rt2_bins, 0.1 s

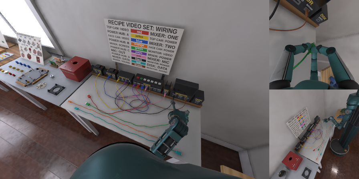R 290 -444 108, 14 -86 -50, -82 -38 43, 8, tips 0 -18 151, -1 -1 145, -15 9 151. Base. Head -18 50. Camera 103 -23 734, 61 -20 -76, -30 -95 0

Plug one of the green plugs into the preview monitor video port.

0 139 124 128 128 128 142 255 128 128 127 129 128 129 128 128 128 128 128 128 128 128
